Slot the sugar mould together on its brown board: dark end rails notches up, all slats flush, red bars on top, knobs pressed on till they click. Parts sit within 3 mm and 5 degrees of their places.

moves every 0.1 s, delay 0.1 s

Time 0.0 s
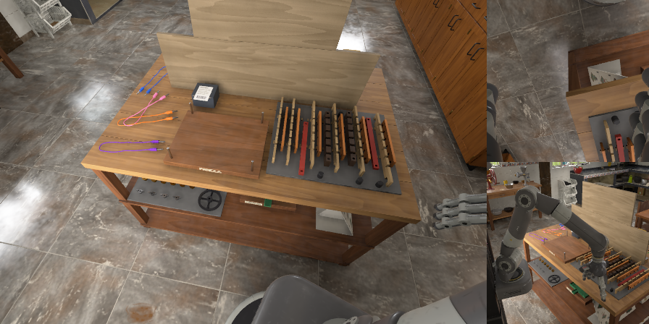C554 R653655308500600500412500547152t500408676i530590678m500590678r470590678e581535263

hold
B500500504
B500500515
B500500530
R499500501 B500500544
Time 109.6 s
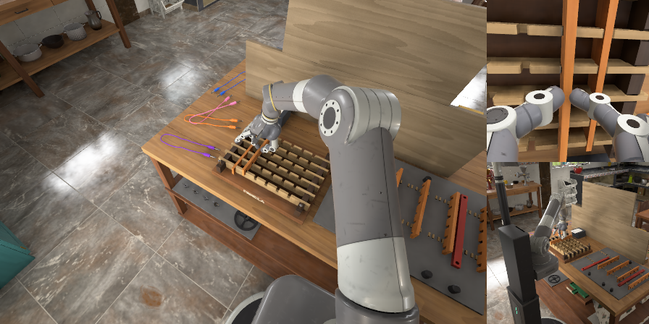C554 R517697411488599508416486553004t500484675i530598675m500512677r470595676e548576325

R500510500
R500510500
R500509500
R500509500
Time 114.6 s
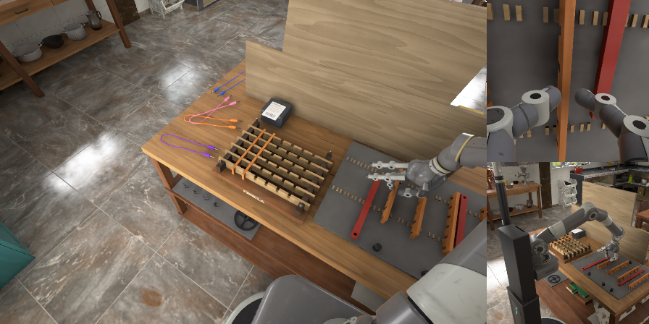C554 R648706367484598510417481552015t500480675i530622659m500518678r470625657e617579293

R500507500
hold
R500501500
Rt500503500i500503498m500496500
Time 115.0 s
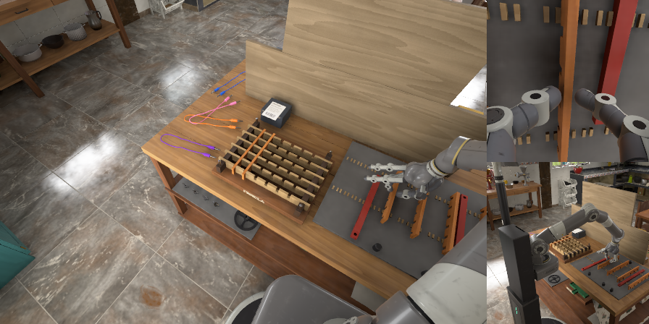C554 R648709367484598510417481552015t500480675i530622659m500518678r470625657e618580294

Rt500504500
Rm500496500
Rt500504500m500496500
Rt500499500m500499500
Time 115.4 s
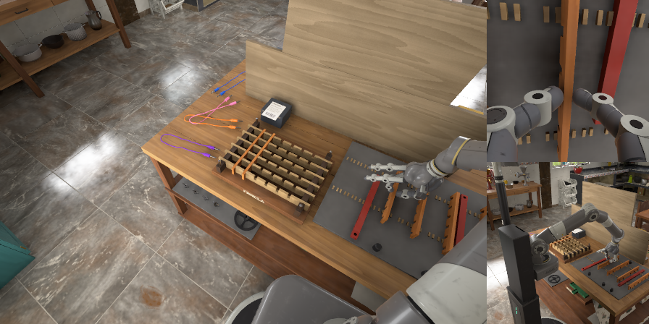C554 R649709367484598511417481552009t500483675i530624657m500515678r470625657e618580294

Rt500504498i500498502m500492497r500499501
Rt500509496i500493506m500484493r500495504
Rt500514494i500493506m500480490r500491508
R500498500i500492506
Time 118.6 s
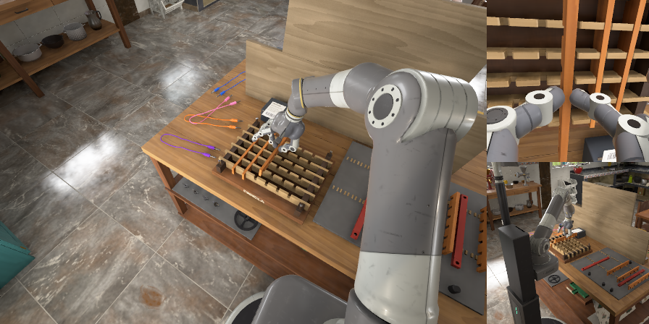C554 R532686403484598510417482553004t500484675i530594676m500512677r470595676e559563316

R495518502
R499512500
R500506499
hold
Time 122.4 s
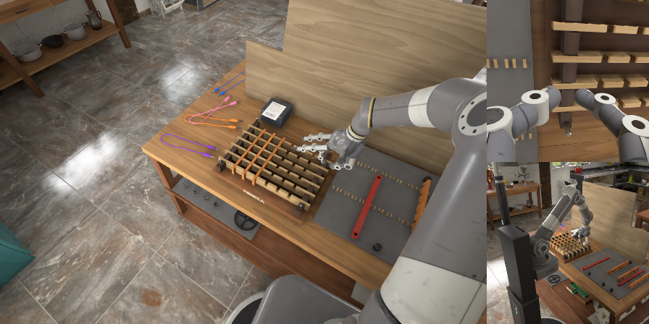C554 R581688385485598510417482552015t500480675i530624657m500518678r470624657e584558302

R552500480e520500487
R551500480e519502488
R551500481500501500500e521504488
R552500481e522505487
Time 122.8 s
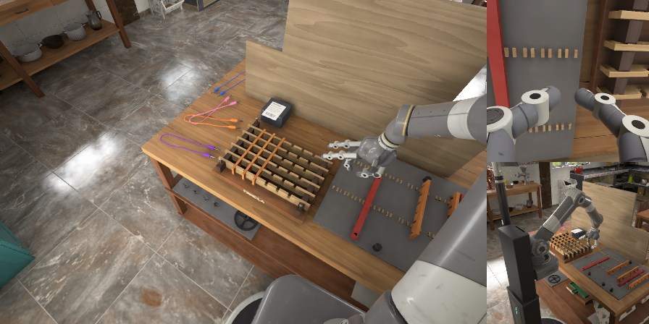C554 R607688376485598510417482552015t500480675i530625657m500518678r470624657e593558296

R552500481500500501500e522507488
R551500481e521508489
R551500481e521509489
R551500481
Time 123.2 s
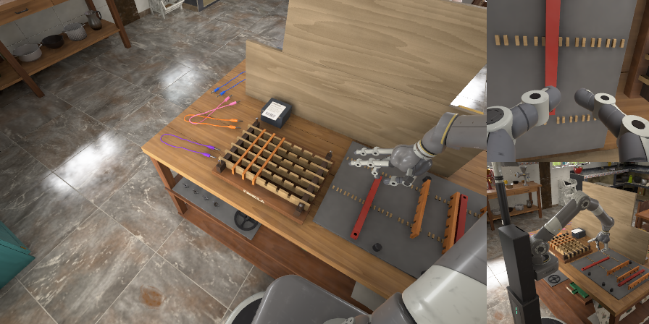C554 R630688368484598510417481553015t500480675i530625657m500518678r470624657e603561291

R551500481
R551500481
R551501481
R550506481
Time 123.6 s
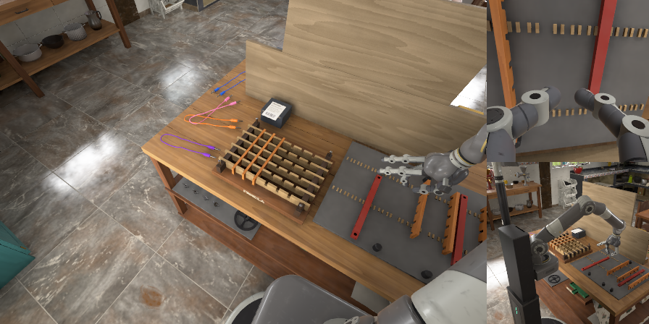C554 R653688359484598510417481553015t500480675i530625657m500518678r470624657e613566286

R546513483
R532524488
R517531494
R506525498
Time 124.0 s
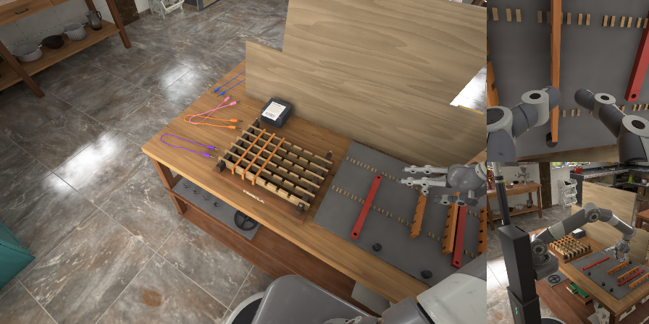C554 R670696353484598510417481553015t500480675i530625657m500518678r470624657e622576284

R501514500
R500505500
R499501500
hold
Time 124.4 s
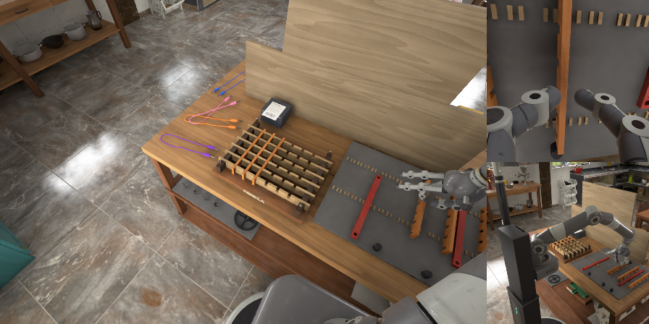C554 R671702353484598510417481553015t500480675i530625657m500518678r470624657e624581285

hold
R500507500
R500515500501500501500
R499515500
R500510500500500500500
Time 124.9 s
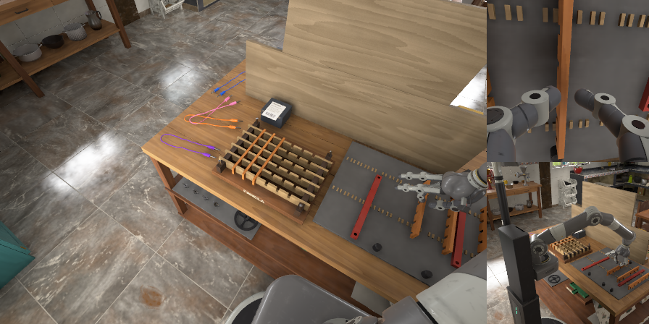C554 R671705353484598510417481553015t500480675i530625657m500518678r470624657e625583285

R500507500
R499507500
R500505500
hold
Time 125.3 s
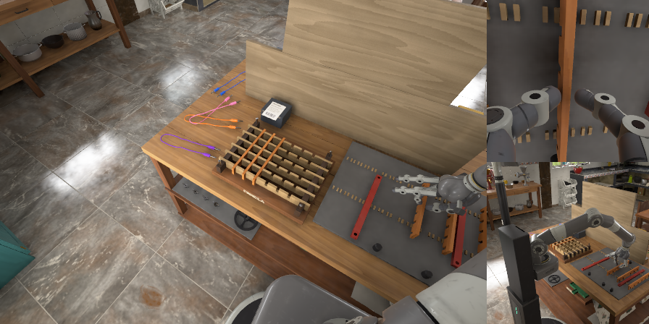C554 R671709353484598510417481553015t500480675i530625657m500518678r470624657e626585286

hold
Rt500503501m500495500
Rt500504501m500494500
Rm500494499
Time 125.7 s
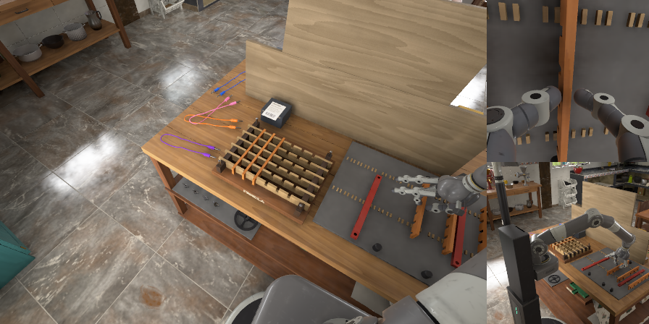C554 R671709353484598510417481553012t500481676i530625657m500516679r470624657e626585286

Rt500505500m500494500
Rt500503499i500499501m500494498
Rt500508496i500494505m500487494r500494505
Rt500513493i500493506m500479489r500493506
Rt500515493i500492506m500479489r500493506
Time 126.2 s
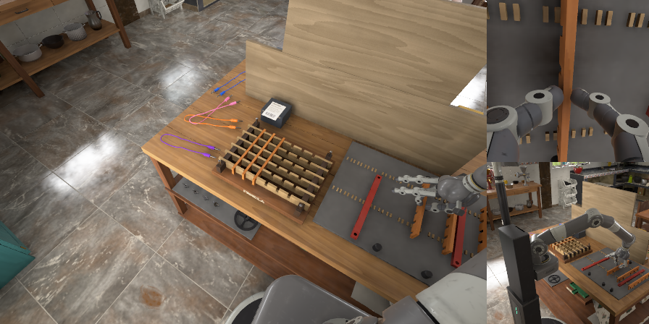C554 R671709353484598510417481553006t500483676i530623658m500512678r470623658e626585286

R500498500i500492506m500479490r500492506
R500490500i500492506r500492506
R500480500i500492505r500492506
R499467500i500492505r500492505
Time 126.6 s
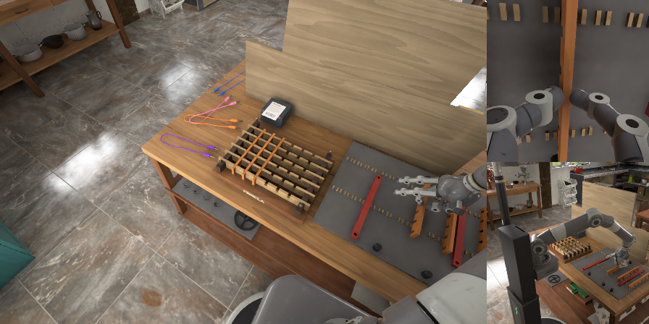C554 R670708353484598510417481553004t500484675i530613666m500511678r470614666e626584286

R497457500i500492505r500492505
R486455504i500492505
R473460509i500492505r500494503
R461475514i500493504
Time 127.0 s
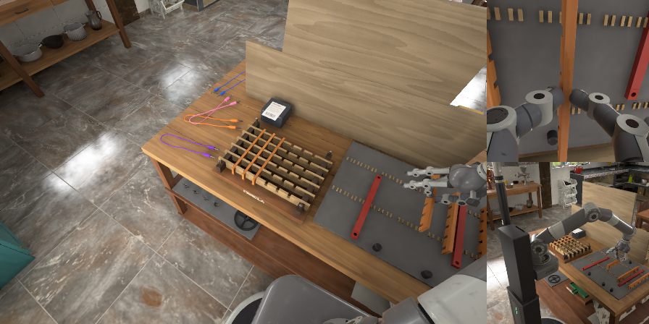C554 R668691354484598511417481553004t500484675i530603672m500511678r470604672e621574283

R453490517r500496502
R450498518r500495502
R449499518
R448499518
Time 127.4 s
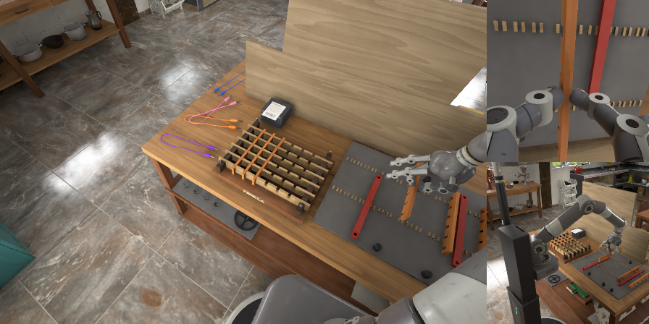C554 R651684359484598510417481553004t500484675i530597676m500511678r470600674e611563285

R449500518r500498501
R449500518
R449500518
R449500518
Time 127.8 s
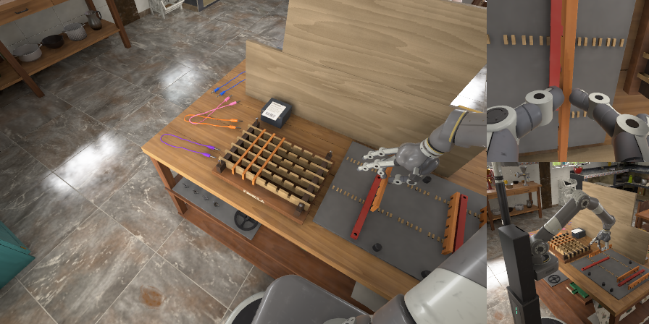C554 R626684368484598510417481553004t500484675i530597676m500511678r470595676e602558289

R449499518
R449499517
R450499517
R450499518
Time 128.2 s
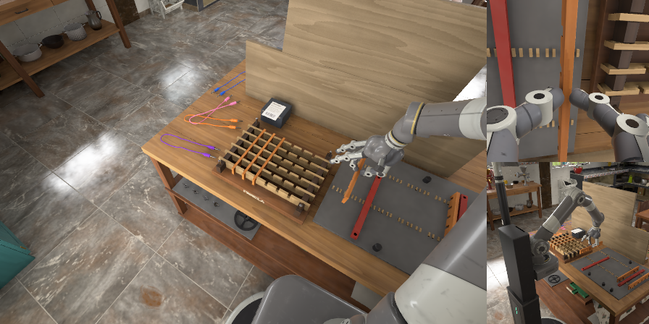C554 R603684376484598510417481553004t500484675i530597676m500511678r470595676e593555294

R449500518
R449500518
R449500518
R449500518
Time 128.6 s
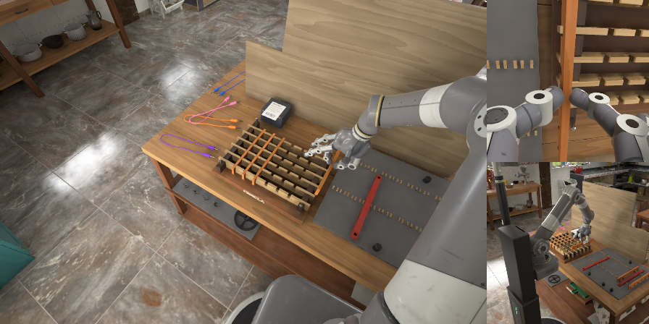C554 R580684384484598510417481553004t500484675i530597676m500511678r470595676e584555299

R449499518
R449499518
R450500517
R453503516e475506514
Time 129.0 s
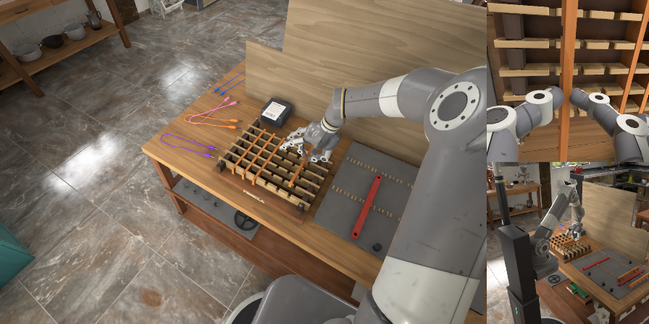C554 R558684391484598510417481553004t500484675i530597676m500511678r470595676e573556306

R458506514501500501500e477508514
R472514510e486511513
R486520505e494513512
R495518502e499510509
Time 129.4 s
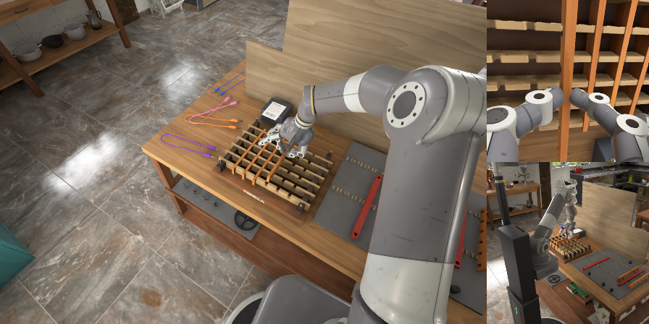C554 R540687397484598510417481553004t500484675i530597676m500511678r470595676e564560312

R499512500e501506505
R500505500e501503502
Re501501501
hold
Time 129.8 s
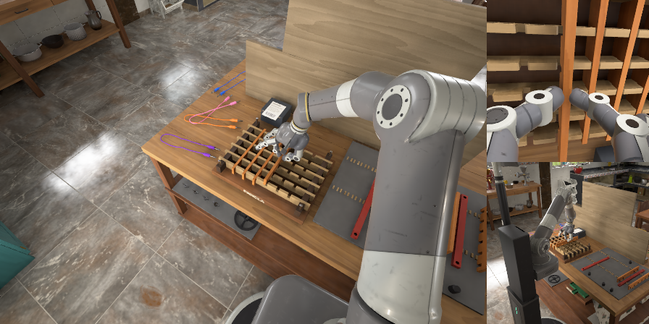C554 R538693398483598511417480553004t500484675i530597676m500511678r470595676e564563315

R501500499
hold
R500502500499500498500
R499505501498500497500
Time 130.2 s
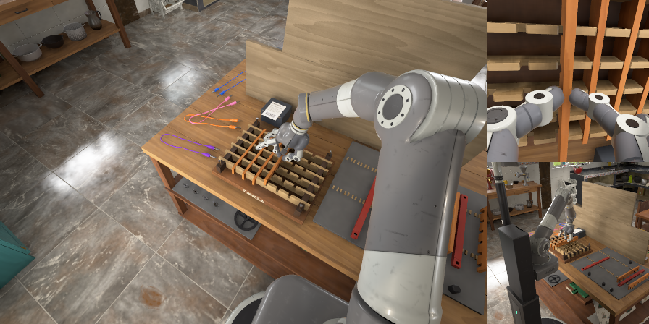C554 R539693398483598511417480553004t500484675i530597676m500511678r470595676e564563315

R499509501
R500511500499500499500
R501511499
R500511500
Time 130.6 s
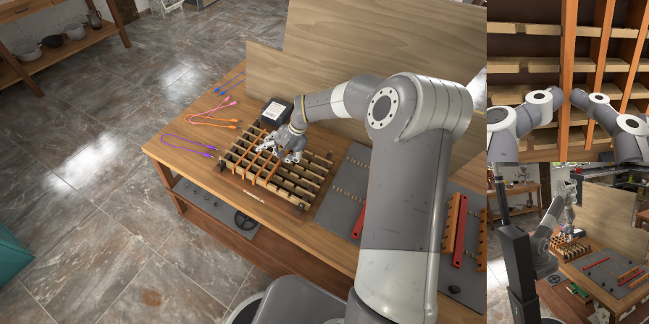C554 R538697398486599508417484553004t500484675i530597676m500511678r470595676e562566317

R500512500
R500512500
R500510500
R500509499
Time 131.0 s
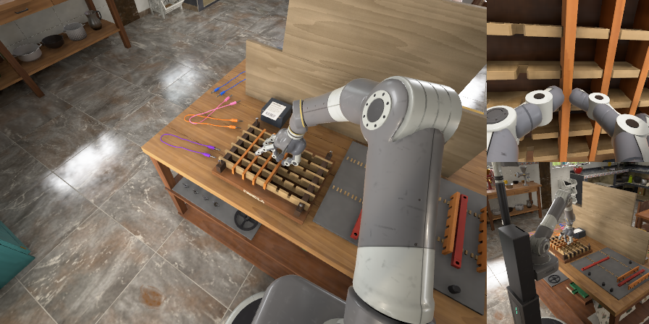C554 R538702398486599508417484553004t500484675i530597676m500511678r470595676e562569319

R500506500
hold
hold
hold
